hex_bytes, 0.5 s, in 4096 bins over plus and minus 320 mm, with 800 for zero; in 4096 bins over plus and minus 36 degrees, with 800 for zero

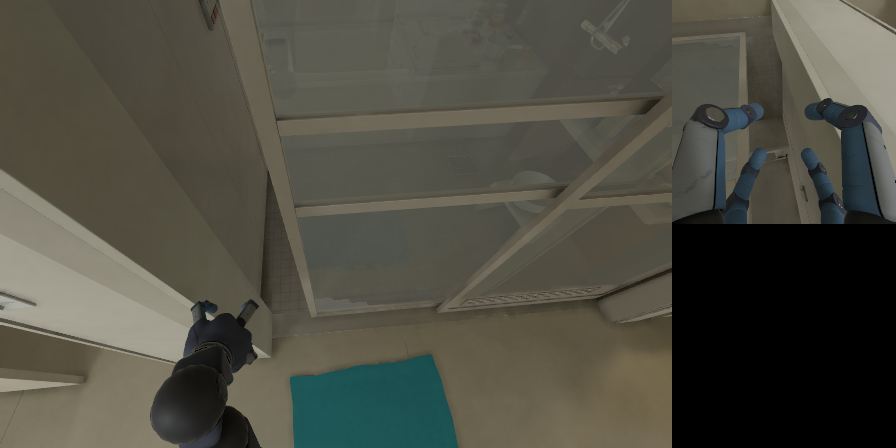R -210 562 128, -22 83 51, -67 -50 54, 70, tips 0 -43 147, 43 0 146, 0 43 146, -43 0 146. Base. Camera 1506, 0 84 54, 100 0 0

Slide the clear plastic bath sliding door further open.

75B8B184680D7D17EE890800800800800800800800800800800800800800800800
